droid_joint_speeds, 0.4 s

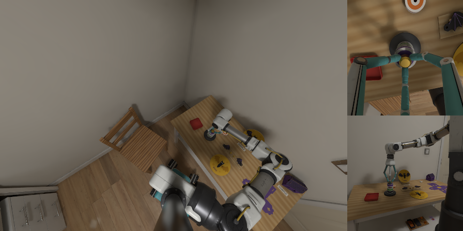R joints 75 27 -100 102 73 -77 -125, 533 -38 117, 0 0 -100, -92 -39 0, 22, tips 0 -17 199, 16 8 199, -15 9 199. Torso joints 490. Base. Camera 30 27 1214, 36 24 -90, 54 -84 0

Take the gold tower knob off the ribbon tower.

[0.06, 0.00, -0.06, 0.02, 0.04, 0.04, -0.90, 0.96, 0.000, 0.000, 0.000, 0.000, 0.000, 0.000, 0.000, 0.000, 0.000, 0.000, 0.000, 0.000, 0.000]
